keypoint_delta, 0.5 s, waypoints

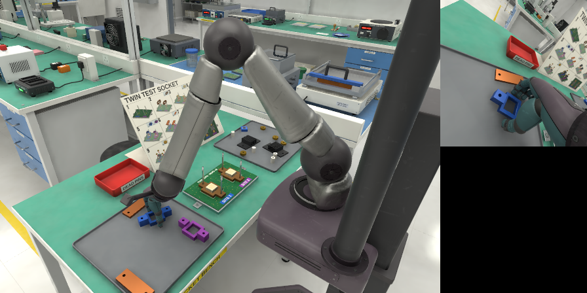R -190 661 659, 0 100 0, -51 0 86, 61, tips 15 9 125, 21 85 126, 4 85 125, -12 86 122, -28 88 109. Base. Camera 680, 1 53 85, 100 -1 0

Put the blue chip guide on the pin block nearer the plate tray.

R500500500485501526516501474t500509500i500488500m500490500r500486500l500485500 B500500500
